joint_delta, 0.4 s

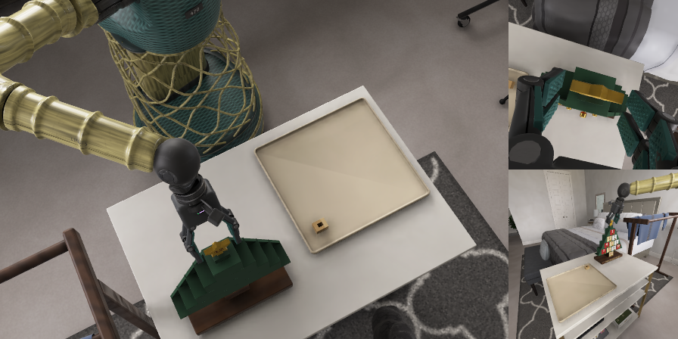R joints 141 48 44 96 -78 -66 49, 840 -377 364, 43 -8 -90, -20 -98 0, 76. Torso joints 537. Base. Camera 1206 -472 1491, -36 21 -91, 62 78 -6

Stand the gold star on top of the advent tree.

R526515488543493496523500 B500500500
